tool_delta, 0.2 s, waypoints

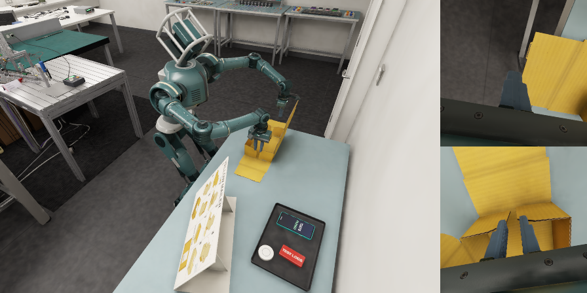R 195 847 953, 1 100 0, -89 1 46, 20. L 388 881 1322, 1 100 -1, -45 -1 -89, 0. Base. Camera 926, -1 66 75, 100 1 0

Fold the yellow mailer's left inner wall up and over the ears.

R501498510499501500501 L501500501501501499500 B500500500
